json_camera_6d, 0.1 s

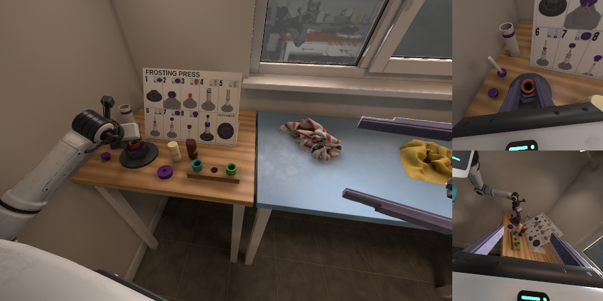R 229 11 289, -85 -24 48, 41 -86 29, 128. L -358 -39 653, -18 7 98, 97 -17 19, 37. Base. Camera 498, 0 -73 -68
{"right": {"position": [0.229, 0.011, 0.289], "rotation": [-0.340, -0.444, -0.829, 0.411, -0.863, 0.294], "gripper": 0.128}, "left": {"position": [-0.358, -0.039, 0.653], "rotation": [-0.178, -0.983, 0.034, 0.967, -0.169, 0.189], "gripper": 0.037}, "base": [0.000, 0.000, 0.000]}

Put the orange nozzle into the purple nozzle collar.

{"right": {"position": [0.229, 0.011, 0.289], "rotation": [-0.340, -0.444, -0.829, 0.411, -0.863, 0.294], "gripper": 0.128}, "left": {"position": [-0.358, -0.039, 0.653], "rotation": [-0.179, -0.983, 0.034, 0.967, -0.169, 0.189], "gripper": 0.054}, "base": [0.000, 0.000, 0.000]}
